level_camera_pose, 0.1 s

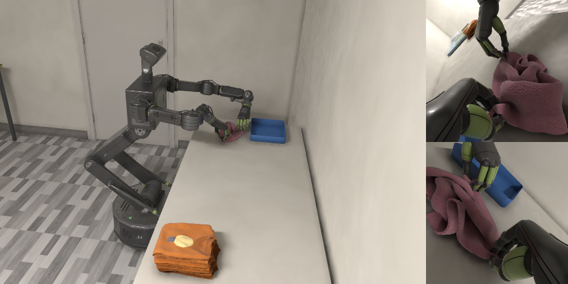R 93 1020 1966, 8 100 0, 99 -8 7, 0, tips 16 43 123, 21 58 125, 4 56 125, -12 53 122, -28 55 110. L 220 1022 2110, 0 99 -16, 30 16 94, 1, tips 16 -43 122, 21 -59 125, 5 -58 124, -12 -55 121, -27 -57 109. Base. Camera 1827, 2 47 88, 100 -4 0
R523755742508600500599492507000t500500500i500500500m500500500r500500500l500500500 L555756777500599484530516594001t500500500i500500500m500500500r500500500l500500500 B500500500

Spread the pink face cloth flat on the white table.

R523751741t501513495i500488496m500496499l500499500 L554752777500599484530516594000t501489496i499510497m500503499l500501500
